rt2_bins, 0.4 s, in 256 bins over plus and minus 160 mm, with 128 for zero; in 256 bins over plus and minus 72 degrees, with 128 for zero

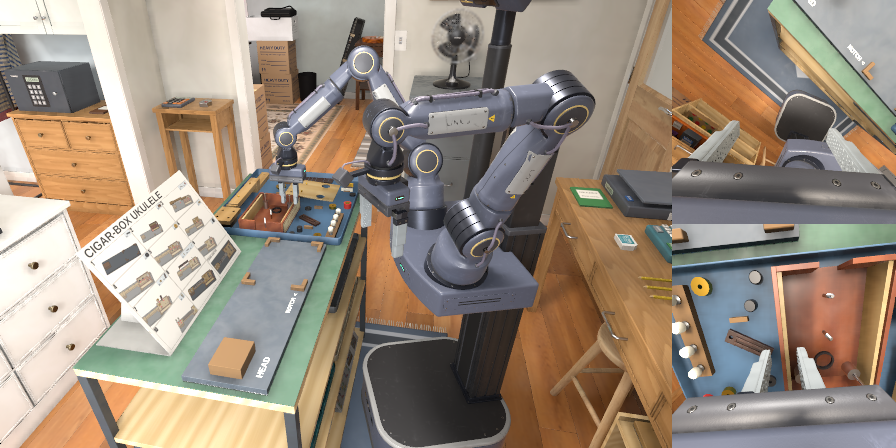R 464 -272 936, 0 0 -100, 94 -34 0, 32. L 301 329 1153, 0 0 -100, 30 -96 0, 110. Base. Camera 480 1031 1606, -11 -85 -51, -99 14 -2

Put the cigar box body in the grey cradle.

0 130 127 127 128 128 128 182 129 127 127 128 128 128 0 128 128 128
